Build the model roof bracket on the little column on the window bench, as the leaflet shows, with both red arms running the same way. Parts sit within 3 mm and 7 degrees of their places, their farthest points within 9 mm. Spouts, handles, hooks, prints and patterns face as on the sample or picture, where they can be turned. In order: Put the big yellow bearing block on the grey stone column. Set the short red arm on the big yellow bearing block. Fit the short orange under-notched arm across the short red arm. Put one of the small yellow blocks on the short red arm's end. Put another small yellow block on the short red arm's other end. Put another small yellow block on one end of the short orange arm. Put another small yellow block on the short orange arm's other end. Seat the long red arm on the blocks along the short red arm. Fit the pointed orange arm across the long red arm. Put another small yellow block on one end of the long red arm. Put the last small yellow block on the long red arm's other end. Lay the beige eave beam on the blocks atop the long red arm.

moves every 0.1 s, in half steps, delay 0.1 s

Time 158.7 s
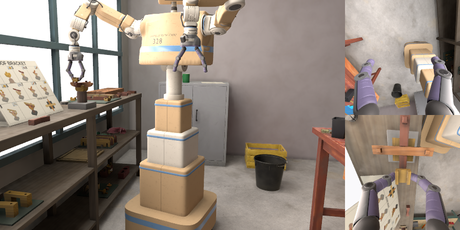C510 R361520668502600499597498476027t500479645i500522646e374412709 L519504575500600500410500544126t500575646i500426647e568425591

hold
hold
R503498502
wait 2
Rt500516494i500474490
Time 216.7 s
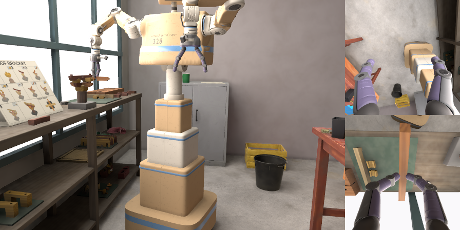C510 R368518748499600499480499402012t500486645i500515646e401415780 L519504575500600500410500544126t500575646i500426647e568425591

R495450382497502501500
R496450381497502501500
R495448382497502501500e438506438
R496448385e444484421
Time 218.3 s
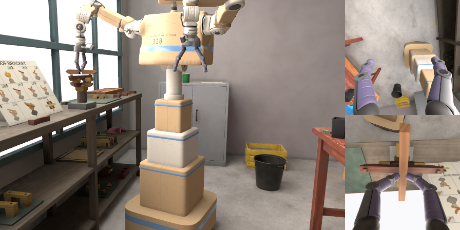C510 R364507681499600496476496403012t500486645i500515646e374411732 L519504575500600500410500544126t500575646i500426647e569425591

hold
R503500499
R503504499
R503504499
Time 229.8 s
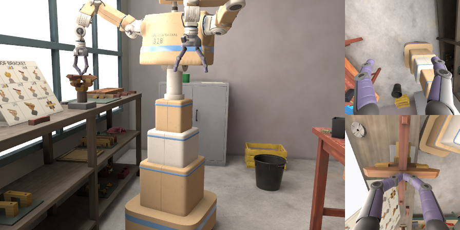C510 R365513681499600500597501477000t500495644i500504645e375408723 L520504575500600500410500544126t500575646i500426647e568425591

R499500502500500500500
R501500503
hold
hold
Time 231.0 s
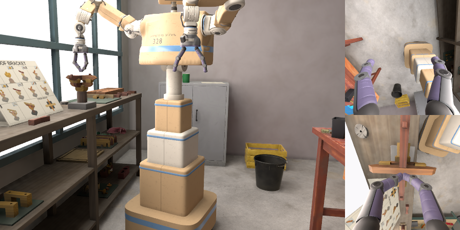C510 R365507681500600500597500477000t500495644i500505645e377405726 L519504575500600500410500544126t500575646i500426647e568425591

hold
R503496502
R503496502t500523486i500465475
R502494504500502500500t500519488i500470479
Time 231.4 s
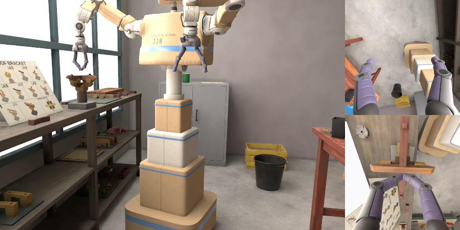C510 R365506681500600500597500477000t500495644i500505645e377404726 L519504575500600500410500544126t500575646i500426647e568425591

R500484514499512502500t500509493i500482488
R495476530499522502500t500489499i500507498
R485488560499534502500t500476501i500525502
R478510588502542501500t500476502i500527503
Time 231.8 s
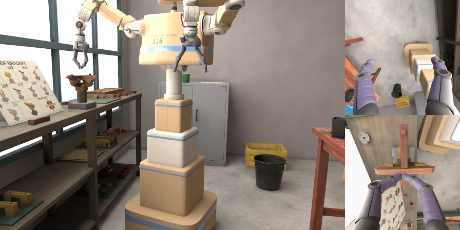C510 R363503687499600500593501463010t500484644i500511644e378404734 L519504575500600500410500544126t500575646i500426647e568425591

R473530607503546502500t500484502i500520503
R473540611502544504500t500495501e505530570
R472542613502544504500i500502500e511522564
R473540611503544502500t500501500e515512550
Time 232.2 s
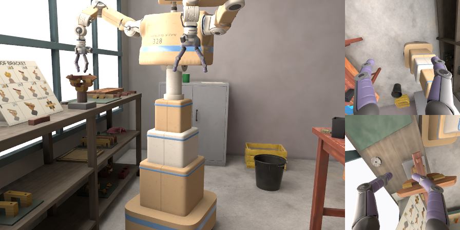C510 R358510707498600500579502438045t500469646i500530647e378409747 L519504575500600500410500544126t500575646i500426647e568425591

R472542616503546502500
R475542615503546502500t500501500i500499500
R482542615503544502500t500501500
R491542616505544503500
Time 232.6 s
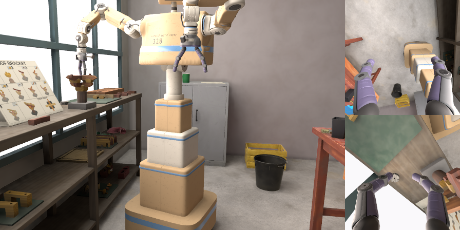C510 R352520730498600502554503416043t500470646i500529647e382412757 L519504575500600500410500544126t500575646i500426647e568425591

R502542614505544503500t500501500
R510544616503546502500
R517544616503544502500
R521546614503544502500
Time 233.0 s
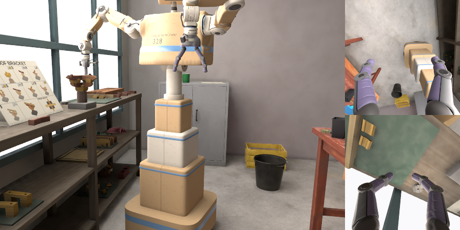C510 R352531757499600506521506402042t500471646i500529647e385415764 L519504575500600500410500544126t500575646i500426647e568425591

R522546612503544502500
R522544612503544499500
R521544607503542499500
R520542594504536501500
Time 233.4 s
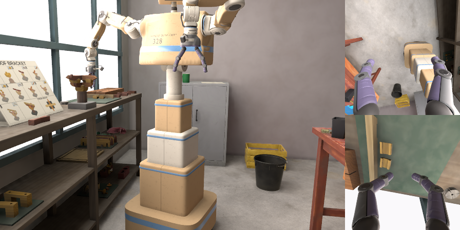C510 R356540777501600507493507400042t500471646i500529647e385420768 L519504575500600500410500544126t500575646i500426647e568425591

R516538570503526502500
R511530545502516501500
R506518523502508501500
hold
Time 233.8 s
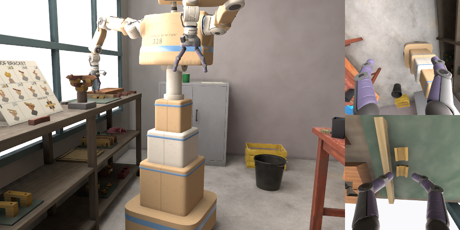C510 R358548790502600508477508403042t500471646i500529647e384428770 L519504575500600500410500544126t500575646i500426647e568425591

hold
R503496499500500500500
hold
R502500501
R502510501
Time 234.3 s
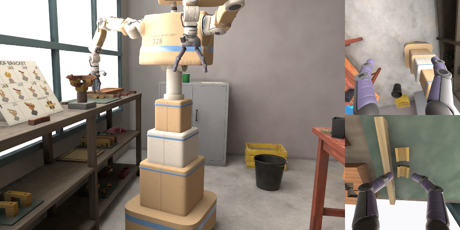C510 R358548790502600508476509403042t500471646i500529647e383429770 L519504575500600500410500544126t500575646i500426647e568425591

R503520499500502500500
R504528498
R503532499
R503530499
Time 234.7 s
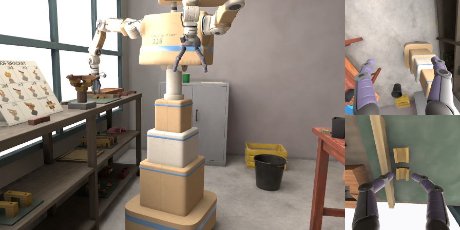C510 R358552790502600508475509404042t500471646i500529647e382432769 L519504575500600500410500544126t500575646i500426647e568425591

R502522501
R503510499
hold
Ri500499500
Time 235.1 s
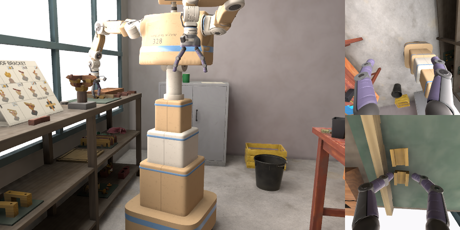C510 R358557790502600508475509403041t500471646i500529647e380437767 L519504575500600500410500544126t500575646i500426647e568425591

hold
Rt500505500i500493499
Rt500502500i500495499
Rt500513497i500480494
Rt500504500i500496500
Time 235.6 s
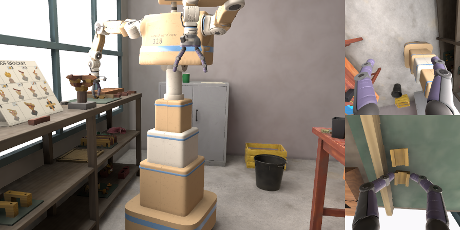C510 R358557790502600509475509404034t500474646i500524646e380437767 L519504575500600500410500544126t500575646i500426647e568425591

Rt500505499i500493499
Rt500517494i500475490
R502498501t500528487i500460478
Rt500531485i500457474
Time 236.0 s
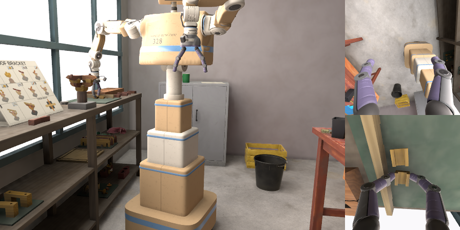C510 R358557790502600509475509404029t500476646i500522646e380437768 L519504575500600500410500544126t500575646i500426647e568425591

R502494501t500532485i500456474
R503474502t500531485
R503450502500498500500
R504418501500492500500
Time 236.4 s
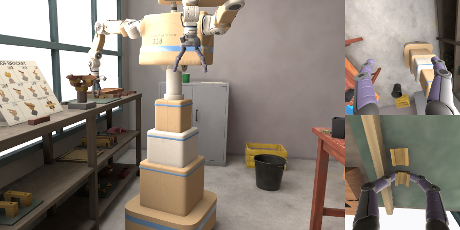C510 R358554790502600509475509404027t500478645i500521646e382433769 L519504575500600500410500544126t500575646i500426647e568425591

R503398495500486500500
R502392471500474500500
R504400443498462499500
R503424411498458499500
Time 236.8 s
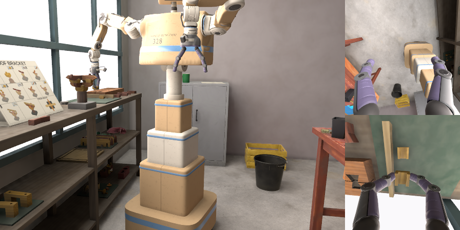C510 R358537788500600509485509402027t500478645i500521646e387419770 L519504575500600500410500544126t500575646i500426647e568425591

R503448392498460499500
R504462381498462499500
R506466377498464499500
R506468380498464499500
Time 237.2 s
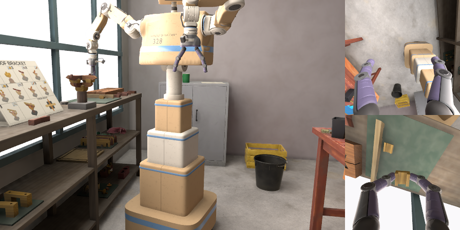C510 R358525767498600509514509401027t500478645i500521646e389407763 L519504575500600500410500544126t500575646i500426647e568425591

R504466381498464499500
R505466379498464499500
R503466378498464499500
R503466378498462499500
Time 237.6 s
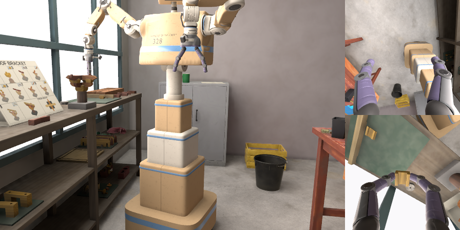C510 R359518738496600508542509410027t500478645i500521646e386403754 L519504575500600500410500544126t500575646i500426647e568425591

R504464376498462499500
R504464376497464501500
R505466379497464501500e478494428
R504466376497464501500e484488415
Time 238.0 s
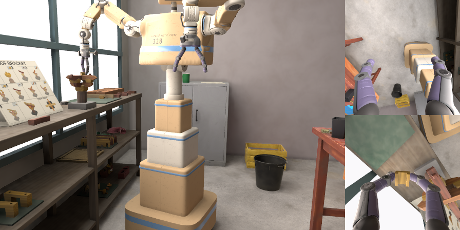C510 R359512716495600507562509422027t500478645i500521646e382402746 L519504575500600500410500544126t500575646i500426647e568425591

R503464378498464499500
R503464378498462499500
R505464379497462501500e493504419
R505466379497464501500e485522428
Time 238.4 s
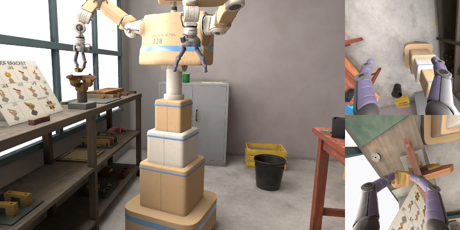C510 R359505691494600506580509441027t500478645i500521646e380399727 L519504575500600500410500544126t500575646i500426647e568425591

R505468379497462501500e485530424
R505482389498462499500e490532420
R505500408498464499500e493534426
R504522443497474501500e492534450
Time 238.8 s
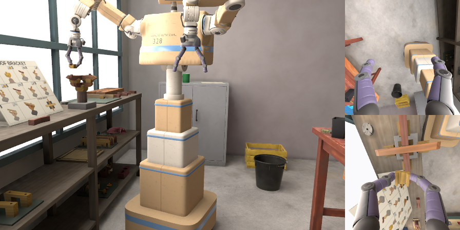C510 R359500666492600504593508465027t500478645i500521646e378404711 L519504575500600500410500544126t500575646i500426647e568425591

R501536479497486501500
R502526501
hold
hold
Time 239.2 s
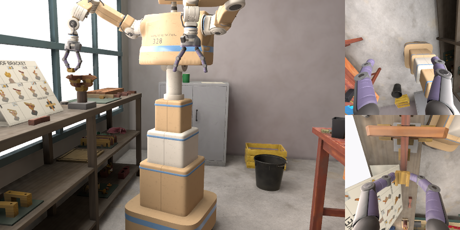C510 R360506658493600503597508477027t500478645i500521646e376410705 L519504575500600500410500544126t500575646i500426647e569425591

hold
R502502501497498498500
R502506501496496495500
R501506503
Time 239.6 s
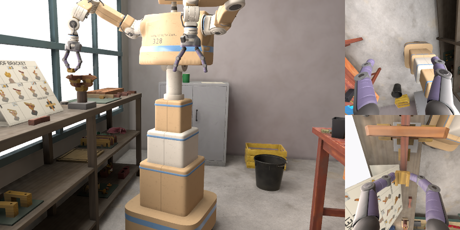C510 R360506658493600501597507477027t500478645i500521646e376410706 L519504575500600500410500544126t500575646i500426647e569425591

R501504503
R503504502
R503502502
R503502502
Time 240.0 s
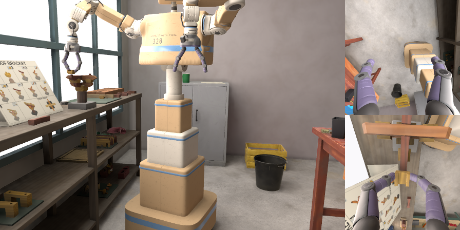C510 R359508658495600500597505478027t500478645i500521646e375411706 L519504575500600500410500544126t500575646i500426647e569425591

hold
R503500502
hold
hold
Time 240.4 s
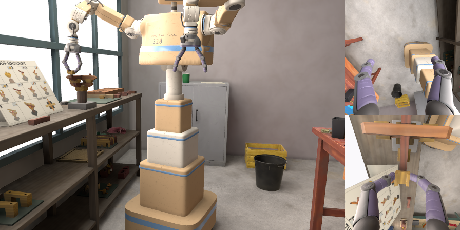C510 R360509658495600500597505478027t500478645i500521646e375412706 L519504575500600500410500544126t500575646i500426647e569425591

R502498501
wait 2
Rt500523490i500465482
Rt500508498i500487496
Rt500499500i500501500
Rt500497500i500503500
Rt500496500i500504500
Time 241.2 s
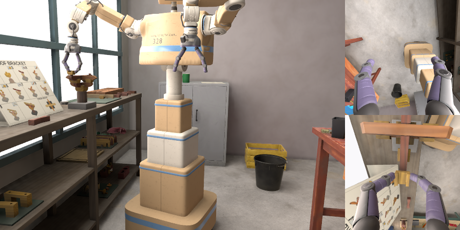C510 R360509658495600500597505478031t500476645i500523646e375412706 L519504575500600500410500544126t500575646i500426647e568425591

hold
Rt500499500i500503500
Rt500499500i500503500
R503496502t500499500
R503488502t500498500
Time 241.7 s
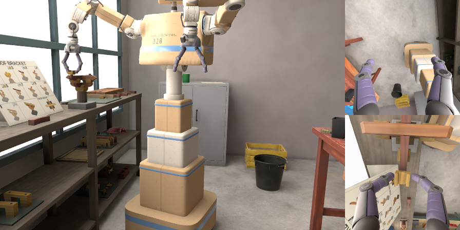C510 R360509658495600500597505478039t500473645i500528646e375412706 L519504575500600500410500544126t500575646i500426647e569425591

R503478502t500499501
R502470501t500499501
R502470501
R503482502
